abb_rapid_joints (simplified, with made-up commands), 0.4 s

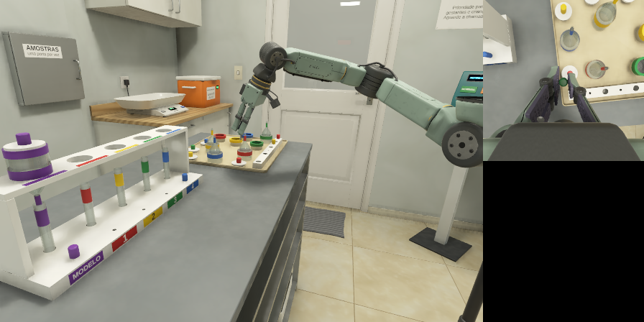R joints 36 110 -81 87 -87 81 -137, 852 118 152, 41 8 -91, 20 -98 0, 14. Torso joints 618. Base. Camera 301 870 343, 56 -77 -32, -81 -59 2
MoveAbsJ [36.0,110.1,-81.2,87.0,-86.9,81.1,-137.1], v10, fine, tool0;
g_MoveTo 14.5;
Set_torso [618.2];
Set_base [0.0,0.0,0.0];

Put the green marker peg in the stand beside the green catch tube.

MoveAbsJ [22.2,111.3,-84.5,80.5,-88.4,81.6,-131.2], v300, fine, tool0;
g_MoveTo 7.7;
Set_base [0.1,-0.2,0.0];
